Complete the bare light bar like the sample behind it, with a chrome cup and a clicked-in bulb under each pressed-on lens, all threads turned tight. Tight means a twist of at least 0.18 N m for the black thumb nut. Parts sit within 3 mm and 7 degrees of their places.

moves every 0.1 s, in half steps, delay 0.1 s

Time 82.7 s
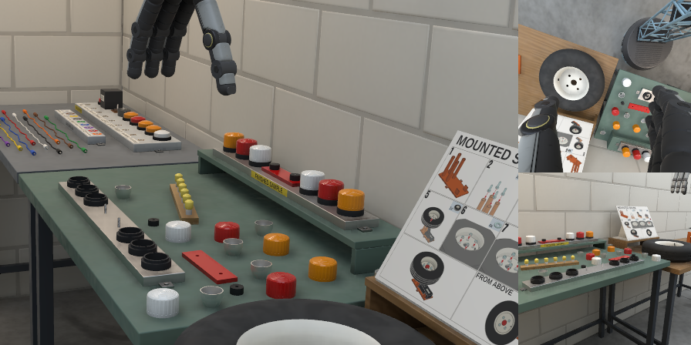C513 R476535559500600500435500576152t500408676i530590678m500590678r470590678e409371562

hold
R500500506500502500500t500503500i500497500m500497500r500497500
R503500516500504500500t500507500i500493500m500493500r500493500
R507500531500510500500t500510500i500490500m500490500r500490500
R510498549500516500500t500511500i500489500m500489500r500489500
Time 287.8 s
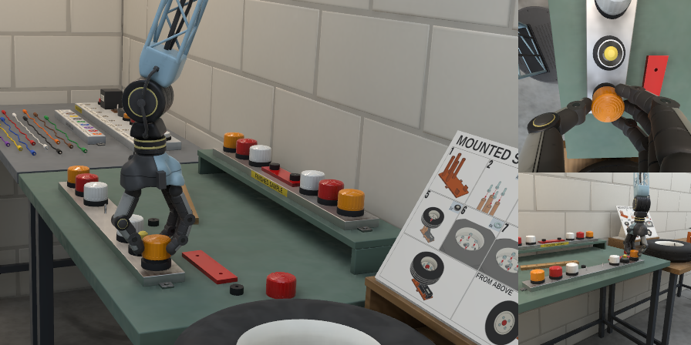C513 R456628640505600503590494543049t500468675i530526677m500540679r470524676e480447630

R500512500
R500512500
R500514500
R500520500
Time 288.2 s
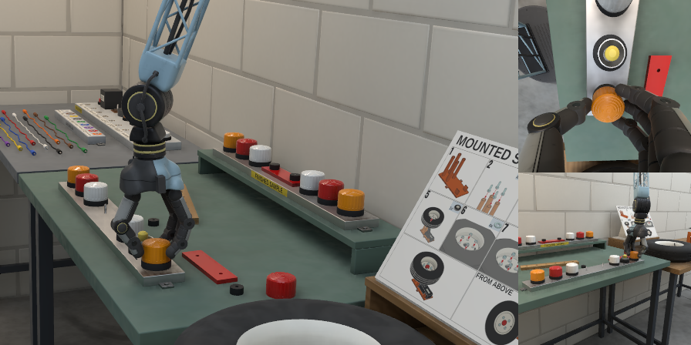C513 R455629640506600503590494543049t500468675i530526677m500540678r470524676e481449630

R500526500t500532487i500487496m500473494
hold
hold
R500516500
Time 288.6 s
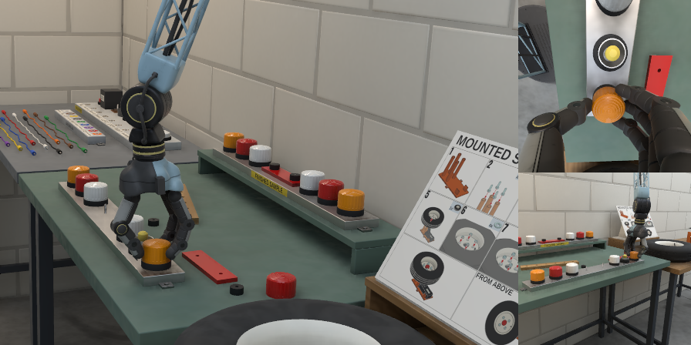C513 R455630640506600503590493543049t500469674i530526676m500541678r470524676e481449630

R502510501
R502504501
R502500501
R502500501
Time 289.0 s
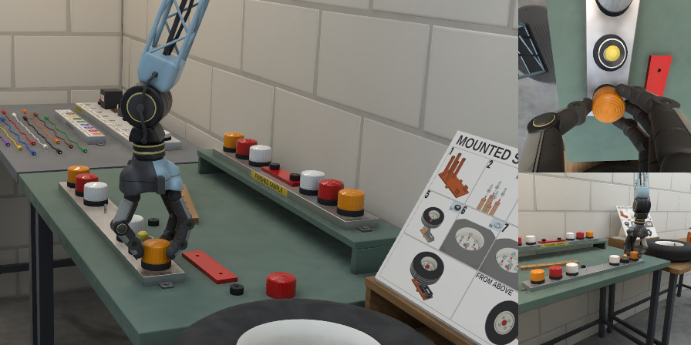C513 R455629640506600503590494543049t500469674i530526677m500541679r470525676e481449630

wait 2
R500500500500502500500t500516495i500493498m500486498r500494499
Rt500501500i500499500m500499500r500499500
R502500501500502500500t500499500i500501500m500501500r500501500
R500500500499504502500
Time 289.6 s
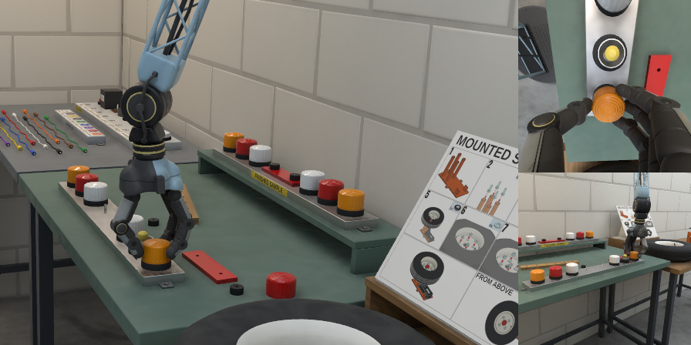C513 R455629640506600503590494542050t500468674i530527677m500542679r470525676e481449630

Rt500500499i500501500m500501500r500501500
R501500498500504500500i500502500m500501500r500501500
R501492498t500496500i500506500m500504500r500506500
R503480499t500489501i500516501m500508500r500516501
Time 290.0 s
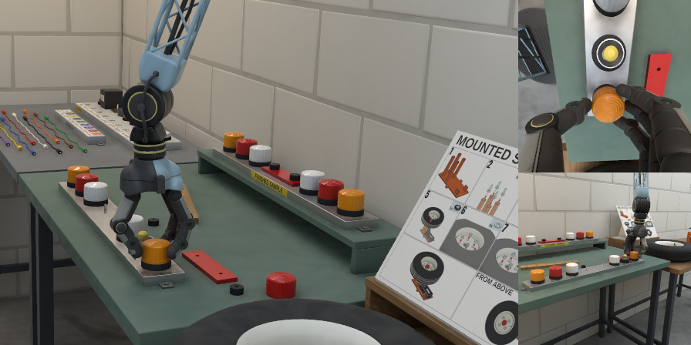C513 R455629640505600502591494540054t500466674i530528677m500544679r470527676e481448630

R507464498t500484501i500521500m500509499r500520501
R513456498t500489501i500514500m500505499r500514501
R541464490499498502500i500505500m500501499r500506500
R572476483m500498500
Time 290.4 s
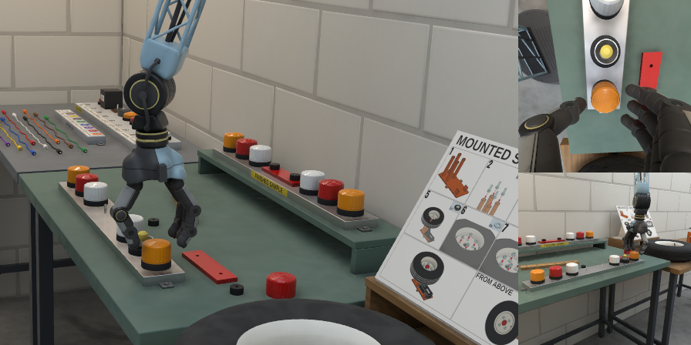C513 R457622640506600502592494540074t500454675i530546677m500552678r470544678e479441630

R593486479499498504500m500497500
R598492476m500497500
R600494475499498502500m500497500r500500501
R600498475499498502500m500497500
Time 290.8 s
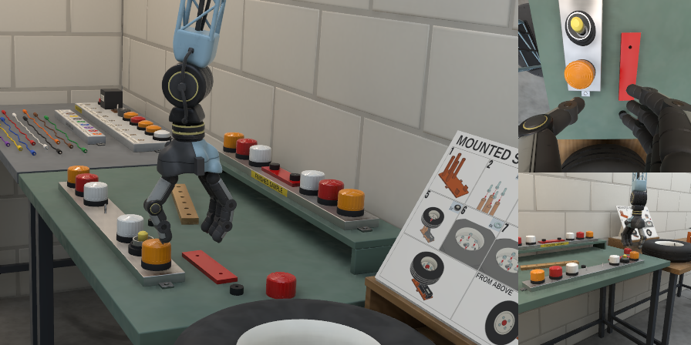C513 R475619636503600502591496541073t500453675i530545678m500549678r470545677e478434630

R600500475497498501500m500497500
R598500476497498501500
R592500481499498502500m500498500
R584502480499498502500
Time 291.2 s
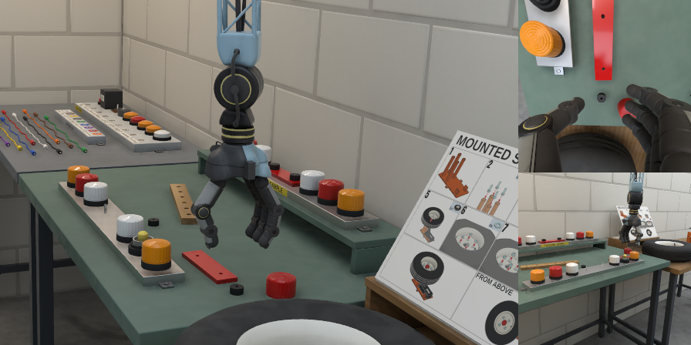C513 R500619630501600501590499543070t500453675i530545678m500546678r470545678e478436629

R573504481
R561506486
R543512490
R527516494
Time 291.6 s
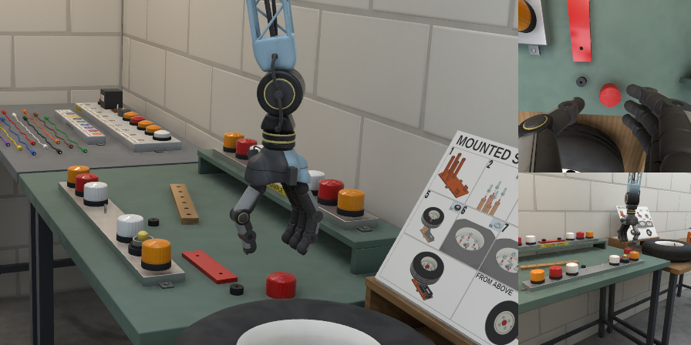C513 R513620627500600501590500543069t500453675i530545678m500545678r470545678e479440628

R511518497
R503516499
R500508500
hold
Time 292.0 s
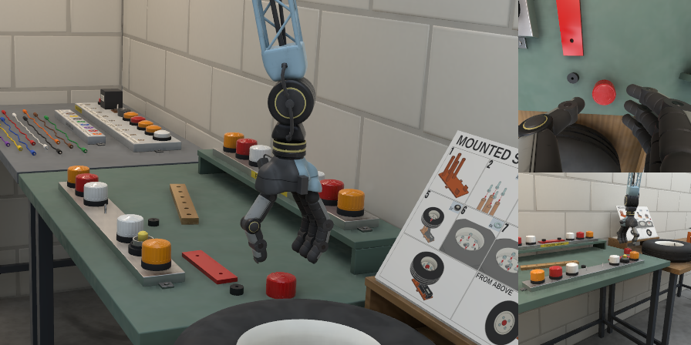C513 R517623626500600501590500543069t500453675i530545678m500545678r470545678e480445627

hold
hold
hold
R500506500
R499516497
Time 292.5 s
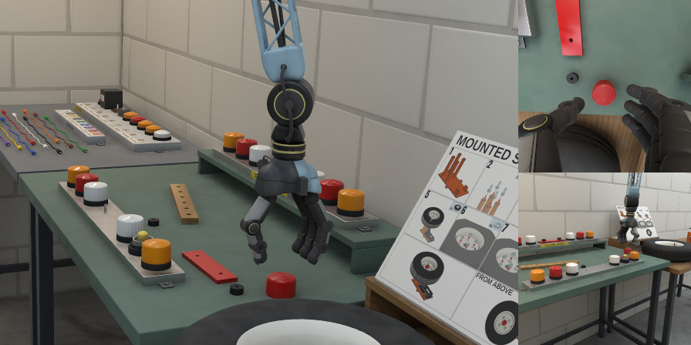C513 R517623626501600501590499543069t500453675i530545678m500545678r470545678e480445627

R497528497497500501500
R495538496
R496540499
R499538497
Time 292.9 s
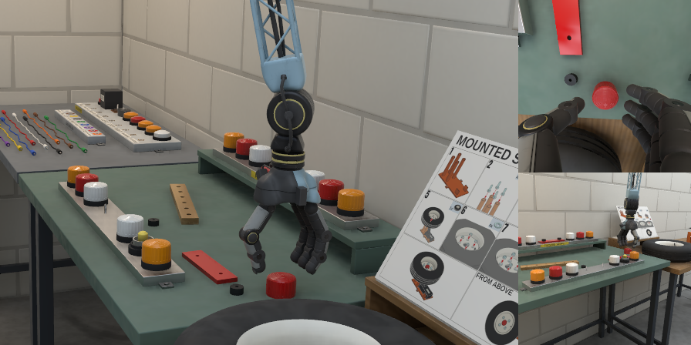C513 R517630625500600500590500543069t500453675i530545678m500545678r470545678e481452628

R501530498
R500524500
R499516502
R499510502
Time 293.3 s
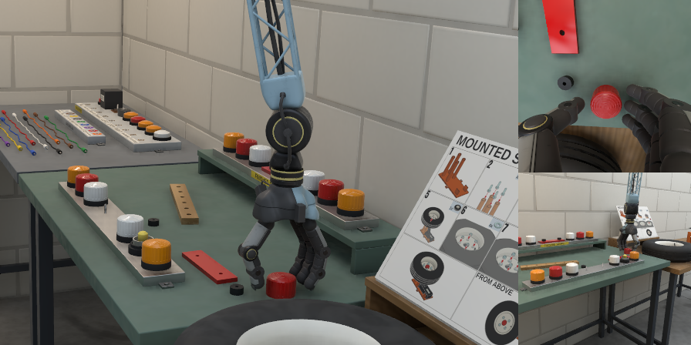C513 R517636625500600500590500543069t500453675i530545678m500545678r470545678e481457628

hold
hold
hold
R498500499t500503501i500497501m500496500r500496500
R498500499500502500500t500507501i500493501m500493500r500493500
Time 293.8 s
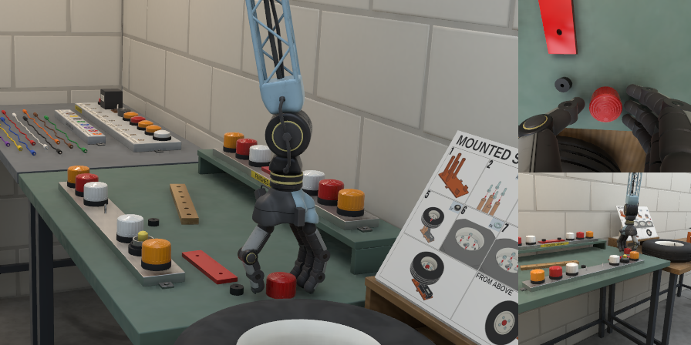C513 R517637625500600500590500543069t500453675i530545678m500545678r470545678e481458628

R500500500500504500500t500510500i500490500m500490500r500490500
Rt500512500i500489500m500489500r500489500
R500500500500502500500t500512500i500488500m500488500r500488500
R500500500500502500500t500501500i500498500m500499500r500498500
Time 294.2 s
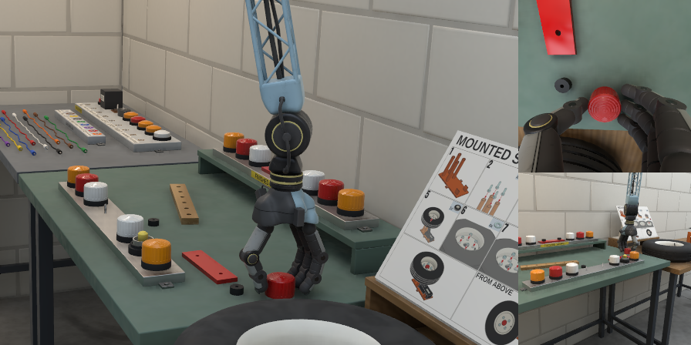C513 R517638625500600500591500542052t500462676i530535678m500537678r470534678e482458628

R500500500500504500500t500512497i500496499m500492498r500496499
Rt500524492i500492497m500485496r500491497
R498500499500502500500t500535486i500485495m500479494r500485495
R500498500500502500500t500531488m500477494
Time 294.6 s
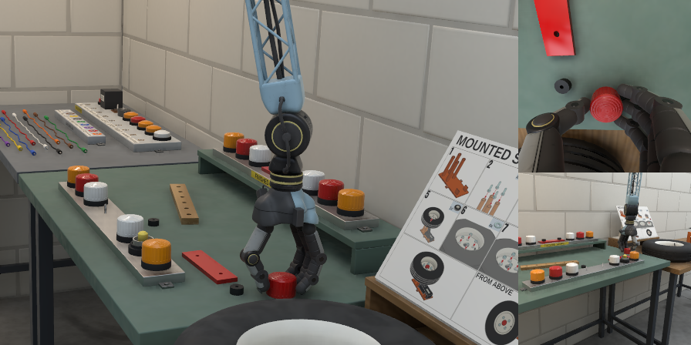C513 R517637625500600500592500540050t500467675i530527677m500540679r470527677e482458628

R500490500500502500500t500531488i500487497m500468492r500486496
R500478500i500487496
R497462501
R492448504m500468491r500488496
